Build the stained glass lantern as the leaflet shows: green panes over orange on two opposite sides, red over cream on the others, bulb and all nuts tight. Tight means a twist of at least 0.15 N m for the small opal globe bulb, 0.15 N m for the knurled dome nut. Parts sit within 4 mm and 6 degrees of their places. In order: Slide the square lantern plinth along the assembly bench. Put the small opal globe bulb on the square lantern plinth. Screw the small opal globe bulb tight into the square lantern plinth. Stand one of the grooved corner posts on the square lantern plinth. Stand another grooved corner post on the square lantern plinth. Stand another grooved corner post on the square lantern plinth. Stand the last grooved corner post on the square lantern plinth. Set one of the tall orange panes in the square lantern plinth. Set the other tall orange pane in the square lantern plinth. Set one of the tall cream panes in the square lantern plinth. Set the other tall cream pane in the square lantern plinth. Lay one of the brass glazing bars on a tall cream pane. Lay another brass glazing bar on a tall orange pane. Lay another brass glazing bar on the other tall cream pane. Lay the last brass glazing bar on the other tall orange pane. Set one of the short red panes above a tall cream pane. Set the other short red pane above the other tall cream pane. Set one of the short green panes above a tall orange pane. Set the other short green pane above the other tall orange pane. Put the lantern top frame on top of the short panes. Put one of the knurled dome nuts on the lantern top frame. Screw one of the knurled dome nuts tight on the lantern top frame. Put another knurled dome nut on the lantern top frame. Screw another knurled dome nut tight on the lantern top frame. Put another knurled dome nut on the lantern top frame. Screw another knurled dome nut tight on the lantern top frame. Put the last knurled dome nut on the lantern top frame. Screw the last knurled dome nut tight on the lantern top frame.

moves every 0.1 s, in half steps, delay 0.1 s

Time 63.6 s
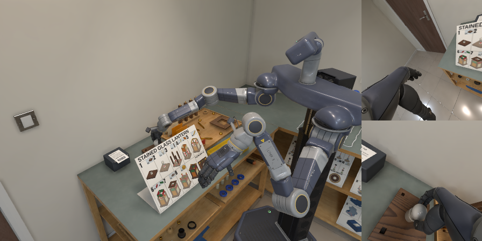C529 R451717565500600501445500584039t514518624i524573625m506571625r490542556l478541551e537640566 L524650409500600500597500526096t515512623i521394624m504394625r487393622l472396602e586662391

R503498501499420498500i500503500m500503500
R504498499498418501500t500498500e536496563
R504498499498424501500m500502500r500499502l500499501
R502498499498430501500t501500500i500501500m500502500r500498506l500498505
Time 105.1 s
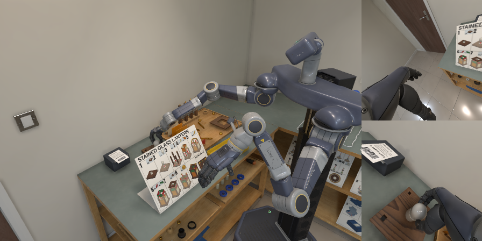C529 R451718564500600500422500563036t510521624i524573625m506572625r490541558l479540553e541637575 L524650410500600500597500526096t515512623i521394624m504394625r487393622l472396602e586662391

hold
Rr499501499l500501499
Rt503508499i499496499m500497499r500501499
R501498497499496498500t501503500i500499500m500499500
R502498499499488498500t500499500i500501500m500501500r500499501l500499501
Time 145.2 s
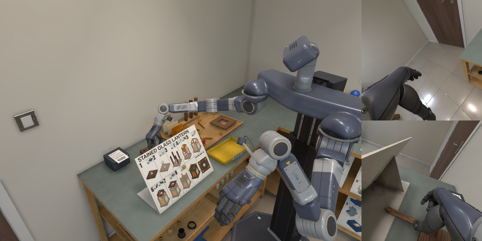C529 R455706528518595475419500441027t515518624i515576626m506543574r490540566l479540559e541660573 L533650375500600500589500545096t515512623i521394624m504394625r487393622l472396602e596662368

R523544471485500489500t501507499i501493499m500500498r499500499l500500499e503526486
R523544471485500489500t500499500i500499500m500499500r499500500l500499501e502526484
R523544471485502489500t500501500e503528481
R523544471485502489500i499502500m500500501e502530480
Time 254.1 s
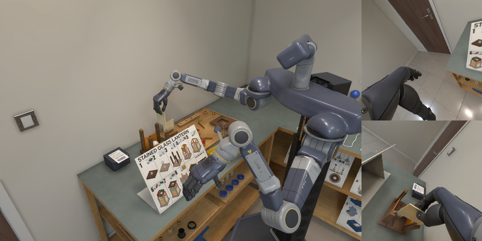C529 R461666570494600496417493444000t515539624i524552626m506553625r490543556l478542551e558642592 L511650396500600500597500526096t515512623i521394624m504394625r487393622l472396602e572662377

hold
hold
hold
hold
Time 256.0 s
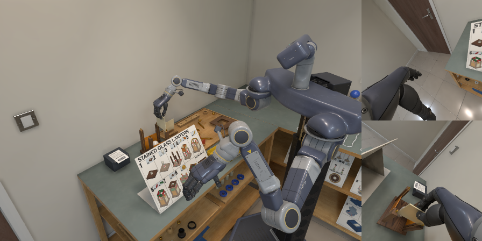C529 R461673569492600499416493446000t515539624i524552626m506553625r490543556l478542551e559645592 L511650396500600500597500526096t515512623i521394624m504394625r487393622l472396602e572662377

R503532498
R503546501
R503552501
R503556498e505526494
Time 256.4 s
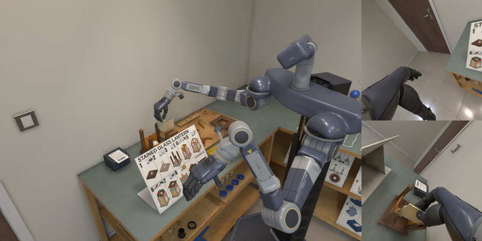C529 R461677569492600499416493446000t515539624i524552626m506553625r490543556l478542551e560649591 L511650396500600500597500526096t515512623i521394624m504394625r487393622l472396602e572662377

R503556498e505524494
R502556499t502512496e504528492
R502556499e503528491
R503556498
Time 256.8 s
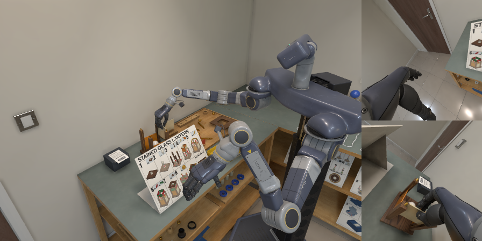C529 R461692569492600499416493446000t515539624i524552626m506553625r490543556l478542551e562656590 L511650396500600500597500526096t515512623i521394624m504394625r487393622l472396602e572662377

R503554498
R503554498
R502550499
R502538499
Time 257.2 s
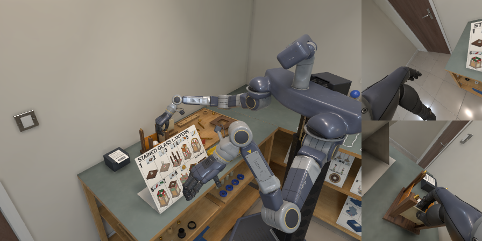C529 R461705569492600499416493446000t515539624i524552626m506553625r490543556l478542551e562662587 L511650396500600500597500526096t515512623i521394624m504394625r487393622l472396602e572662377

R503524498
R504510499
R503500501
hold
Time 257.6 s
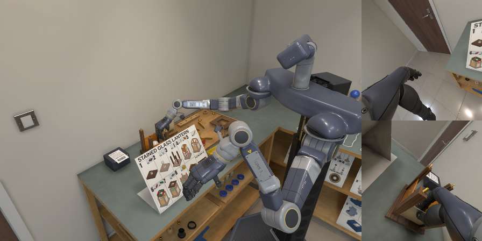C529 R461711569492600499416493446000t515539624i524552626m506553625r490543556l478542551e563665586 L511650396500600500597500526096t515512623i521394624m504394625r487393622l472396602e572662377

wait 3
Rt501506499i499497499m500497499
R503496501t499500500i500499500m500499500
Rt500499500i500502500m500502500
R502494499t500497500i500503500m500503500
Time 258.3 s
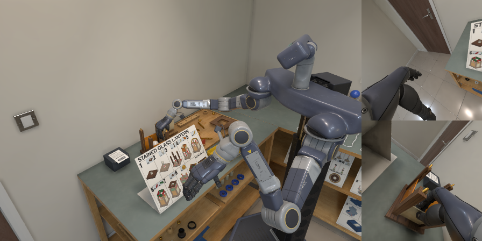C529 R461711569492600499416493446000t515538625i525553626m507554626r490543556l478542551e563665586 L511650396500600500597500526096t515512623i521394624m504394625r487393622l472396602e572662377

R502478499t500497500i500504500m500504500e497486507
R502458499t500495500i500507500m500505500r500499502l500499501e498476511
R503436501t500498500r500500504l500499504e495468513
R504420502500504500500t500499500i499504500r500499504l500499503
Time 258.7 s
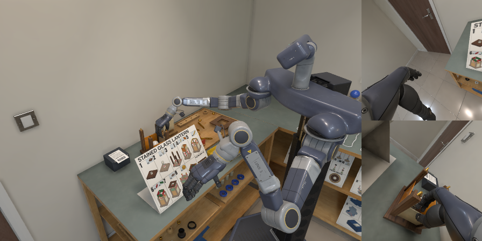C529 R461705569492600499416493446010t515534625i525558626m507559625r490543557l478541552e563662587 L511650396500600500597500526096t515512623i521394624m504394625r487393622l472396602e572662377

R504424517499514498500t500498500i499503500m500503500r500497504l501499505
R503436537497526499500r500497504
R506454561496544498500r500499504l500500503
R508470582498558497500r500501503l500500502e521470520
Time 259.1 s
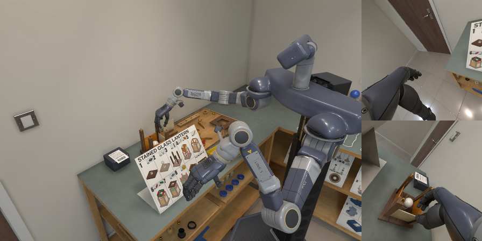C529 R461690575493600499409493460015t515532625i524562626m507562625r490540563l479540557e563656591 L511650396500600500597500526096t515512623i521394624m504394625r487393622l472396602e572662377

R511486592497564495500r500500502
R510498595498566497500r500500502
R508512596498568497500l501499501
R508520596498570497500e497488502
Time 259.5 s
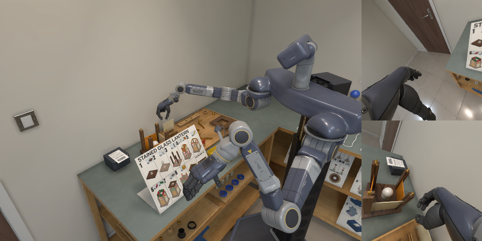C529 R463688596496600500400496508016t515532625i524562626m507562625r490540565l478540559e568651594 L511650396500600500597500526096t515512623i521394624m504394625r487393622l472396602e572662377

R508530596499570496500e489488498
R509536594502566496500e475494493
R508542582501558497500e470500489
R506546564501548497500e470504484
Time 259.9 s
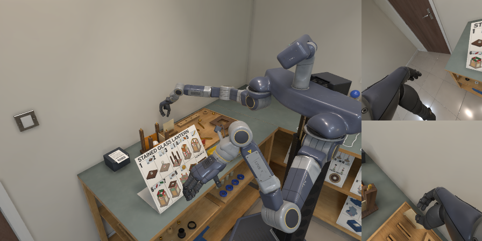C529 R464695617499600500417499556016t515532625i524562626m507562625r490540566l479539560e566649594 L511650396500600500597500526096t515512623i521394624m504394625r487393622l472396602e572662377

R505542538502528499500e476508487
R502534513502512499500
R503520501
hold
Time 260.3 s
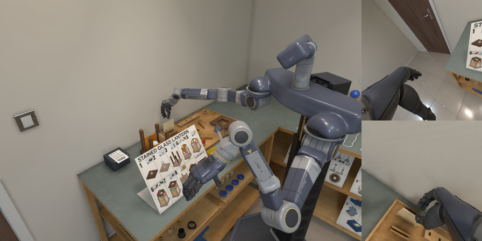C529 R464704624500600500429500570016t515532625i524562626m507562625r490540566l479539560e561650591 L511650396500600500597500526096t515512623i521394624m504394625r487393622l472396602e573662377

hold
hold
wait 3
R503512498
R503526498
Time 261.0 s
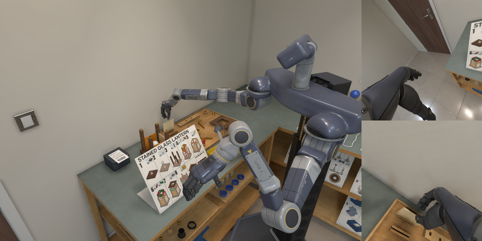C529 R464705624500600500429500570016t515532625i524562626m507562625r490540566l479539560e561651591 L511650396500600500597500526096t515512623i521394624m504394625r487393622l472396602e573662377

R502538499
R502540499t500505500i500494500m500495500
R503532498t500506500
R504522499501500502500t500506500i500493500m500494500
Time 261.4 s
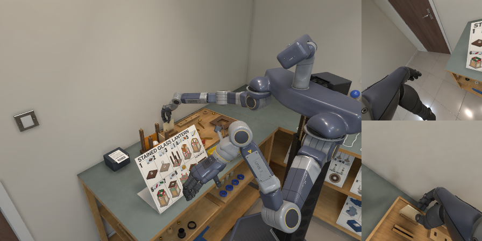C529 R464713624500600500429500570011t515534625i524560626m507560626r490540566l479539560e560654590 L511650396500600500597500526096t515512623i521394624m504394625r487393622l472396602e573662377

Rt500506500i500493500m500494500
Rt500505500i500494500m500494500
R502496499i500496499m500497500
R502498499t501505498i499496498m499499498
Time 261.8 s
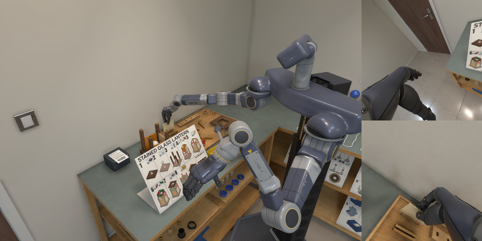C529 R464715624500600500429500570000t515538625i524553627m507554626r490540566l479539560e561656589 L511650396500600500597500526096t515512623i521394624m504394625r487393622l472396602e573662377

Rt501510495i498495497m499497497r500500497l500500498
Rt502513495i498493497m499496497
Rr500500497l501500497
Rt501511496r500500497l501501497
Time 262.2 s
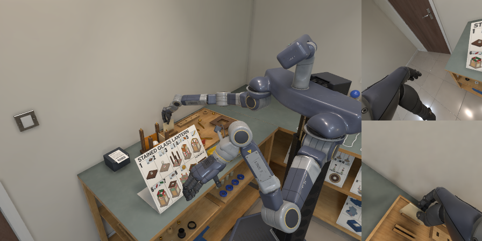C529 R464716624500600500429500570000t515540624i524553626m506554625r490540563l479539558e561656589 L511650396500600500597500526096t515512623i521394624m504394625r487393622l472396602e573662377

Rr500500497
Rr500500497l500500498
R503494498r500500497l500500498
R503476498
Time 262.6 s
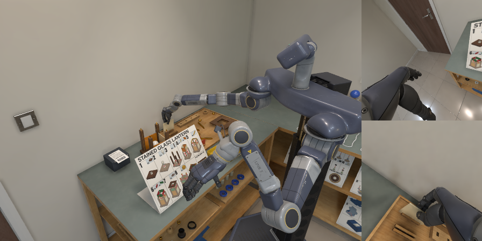C529 R464716624500600500429500570000t515540624i524553626m506554625r490540560l479540555e561656589 L511650396500600500597500526096t515512623i521394624m504394625r487393622l472396602e573662377

R502454499r500501497l500501498
R501426497500498500500e502464513
R500404493500496500500e501454516
R497388482500492500500r499501499l500501499e500448514
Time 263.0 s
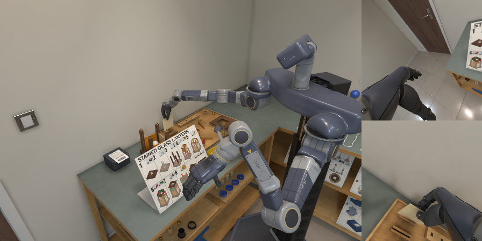C529 R464704624500600501428499570000t514540624i524552626m506554625r490541557l479540552e561652591 L511650396500600500597500526096t515512623i521394624m504394625r487393622l472396602e573662377

R492380471498486501500
R485382454498476501500
R479390439498466501500r500502499l500501499
R473404422498458501500
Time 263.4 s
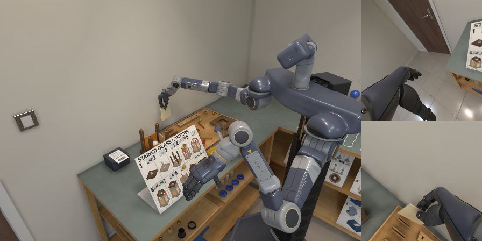C529 R461679616499600500419499559000t514540624i524552626m506554625r490542557l478541552e562642594 L511650396500600500597500526096t515512623i521394624m504394625r487393622l472396602e572662377

R469420410498450501500e474466491
R464438399499444503500e468478486
R461454391501440504500e462488480
R459472385499436503500
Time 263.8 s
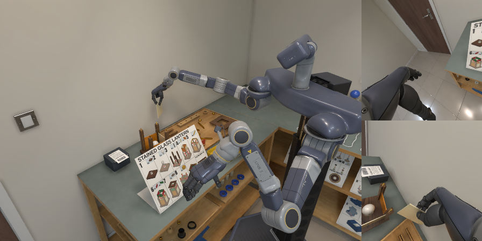C529 R454663596498600499403498523000t514540624i524552626m506554625r490543556l478542551e557635592 L511650396500600500597500526096t515512623i521394624m504394625r487393622l472396602e573662377

R459484385499436503500
R458498383499436506500
R459508385499436506500
R464516396501442504500
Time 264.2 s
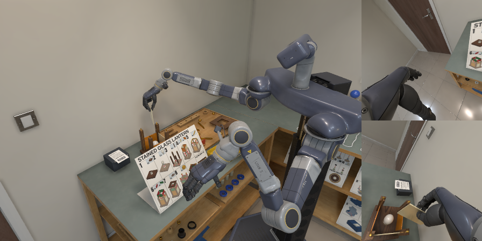C529 R444661570496600497404495474000t514540624i524552626m506554625r490543556l478542551e546636585 L511650396500600500597500526096t515512623i521394624m504394625r487393622l472396602e573662377

R470518411501452504500e453504450
R481520438501466504500e465500463
R490518461501478504500
R497510482501490502500
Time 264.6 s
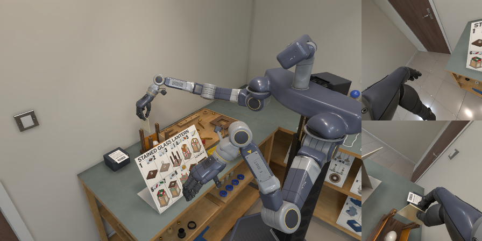C529 R438666553495600496417493444000t514540624i524552626m506554625r490543556l478542551e536637574 L511650396500600500597500526096t515512623i521394624m504394625r487393622l472396602e573662377

hold
R503498501500500500500
hold
R503498498
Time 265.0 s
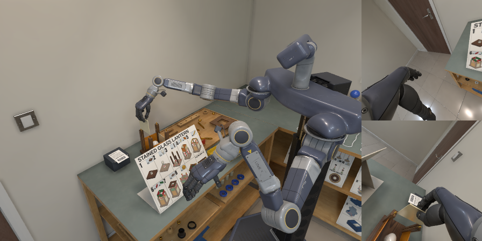C529 R438667552494600496419493442000t514540624i524552626m506554625r490543556l478542551e535637573 L511650396500600500597500526096t515512623i521394624m504394625r487393622l472396602e573662377

hold
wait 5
R504498499
hold
hold
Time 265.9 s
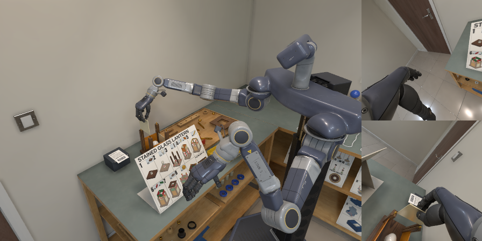C529 R438667552494600496419493442000t514540624i524552626m506554625r490543556l478542551e535637573 L511650396500600500597500526096t515512623i521394624m504394625r487393622l472396602e573662377

hold
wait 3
R503498498501504502500
R503502498502510503500
R505506497502510503500
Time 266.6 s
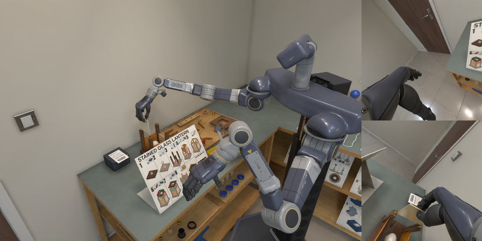C529 R438667552494600496418493443000t514540624i524552626m506554625r490543556l478542551e535638573 L511650396500600500597500526096t515512623i521394624m504394625r487393622l472396602e573662377

R505508497502506503500
R504512499
R502514499
R502514499
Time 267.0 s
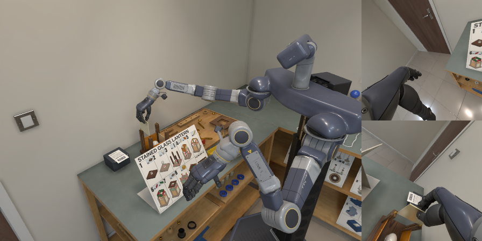C529 R438670552492600498415492447000t514540624i524552626m506554625r490543556l478542551e537640575 L511650396500600500597500526096t515512623i521394624m504394625r487393622l472396602e573662377

R503512498
R504506499
hold
R503498498
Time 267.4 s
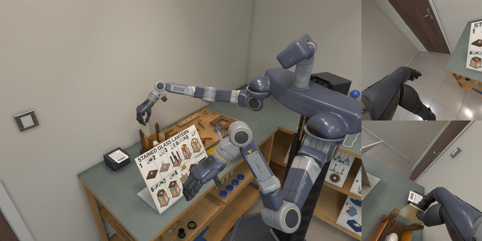C529 R438673552492600498416492447000t514540624i524552626m506554625r490543556l478542551e538642575 L511650396500600500597500526096t515512623i521394624m504394625r487393622l472396602e573662377

hold
hold
hold
R503514498
R504532499
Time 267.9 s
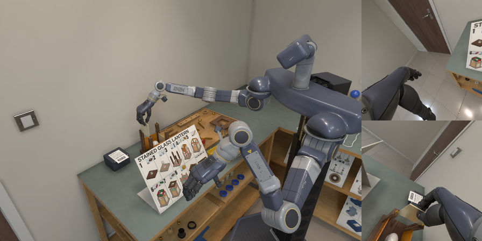C529 R438673551492600498416492447000t514540624i524552626m506554625r490543556l478542551e538642575 L511650396500600500597500526096t515512623i521394624m504394625r487393622l472396602e573662377

R503546501
R503552501
R503556498e505524497
R503556498
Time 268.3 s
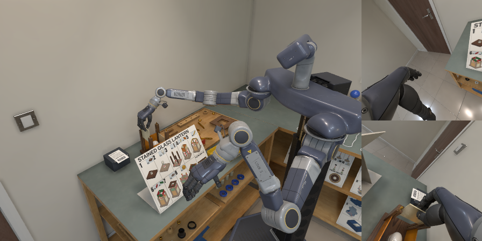C529 R438684552492600498416492447000t514540624i524552626m506554625r490543556l478542551e538648575 L511650396500600500597500526096t515512623i521394624m504394625r487393622l472396602e573662377

R503554501
R502556499
R503556498t502511496i498493497
R503554498
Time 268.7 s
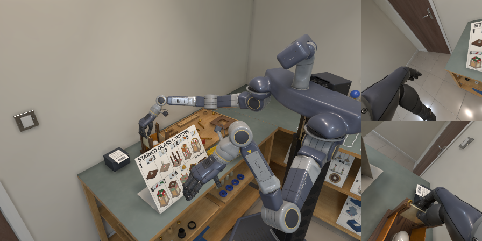C529 R438697552492600498416492447000t514540624i524552626m506554625r490543556l478542551e540654573 L511650396500600500597500526096t515512623i521394624m504394625r487393622l472396602e572662377

R503554498
R503550498
R503538501
R503524501
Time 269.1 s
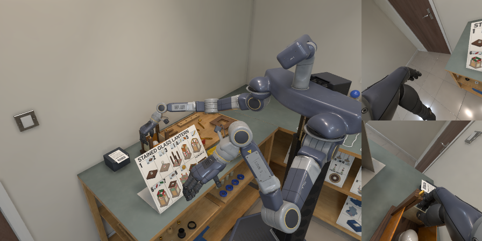C529 R438709551492600498415492447000t514540624i524552625m506554625r490543556l478542551e540659571 L511650396500600500597500526096t515512623i521394624m504394625r487393622l472396602e572662377

R503510498
hold
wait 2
Rt501506498i499496499m500498499
R503496501t500499500i500500501m500499500
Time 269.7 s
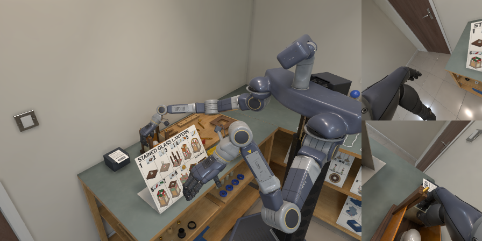C529 R438711551492600498416492447000t514540624i524552625m506554625r490543556l478542551e540661570 L511650396500600500597500526096t515512623i521394624m504394625r487393622l472396602e572662377

Rt500498500i500501500m500502500
R503494498t500498500i500503499m500503500
R503476498t500497500i500505500m500504500e497486507
R503456501t500497500e496476512
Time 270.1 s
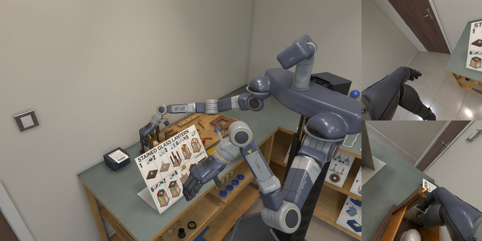C529 R438711551492600498416492447003t514537624i524553626m506557625r490543556l478542551e540661570 L511650396500600500597500526096t515512623i521394624m504394625r487393622l472396602e572662377

R503434501i500506500m500502500r500499501l500499501e496470512
R507424503t501497500i500504499m500502500r500499502e497468514
R519432514t501495500i500506499m500505500r500498506l500499504
R534448528502496499500r500499504l501498506
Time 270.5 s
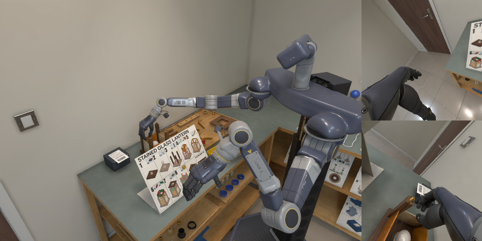C529 R439697552492600498416492447012t514533624i524560626m506560625r490542557l478541552e540655574 L511650396500600500597500526096t515512623i521394624m504394625r487393622l472396602e572662377

R556464549501492497500r500499507
R576480567501488497500r500499505l500500503
R589498579501488497500m500501500r500499503l500500502e562512544
R594510583501486497500r500500502e567512541
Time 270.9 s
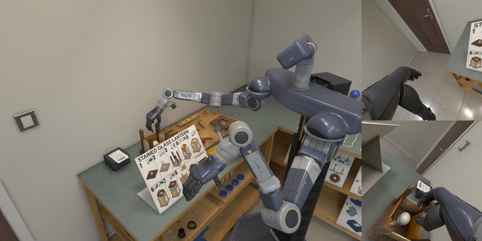C529 R449690562493600499418493443019t515530624i524564625m506564625r490541564l478540557e549654582 L511650396500600500597500526096t515512623i521394624m504394625r487393622l472396602e572662377

R595520585502486496500r500500501
R595528585501486494500l501500501
R594534583499486496500
R593540582501486497500e554516514
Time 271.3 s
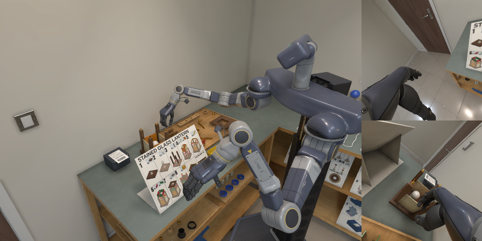C529 R472695584496600499425496434020t515530624i524564625m506564625r490540566l479540559e564658590 L511650396500600500597500526096t515512623i521394624m504394625r487393622l472396602e572662377

R590546581502488496500l500499501e548508513
R589550579501488494500
R587556576499488496500
R582560572501488497500
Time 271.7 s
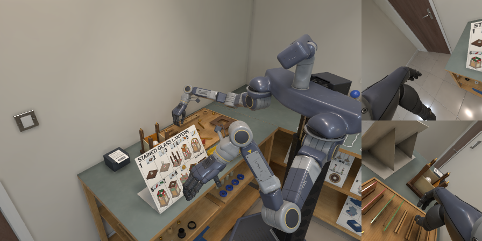C529 R491706603498600499432498427020t515530624i524564625m506564625r490540566l479539560e575662593 L511650396500600500597500526096t515512623i521394624m504394625r487393622l472396602e572662377

R568562560503490498500
R554558546503492498500
R534548528501494497500
R516536513
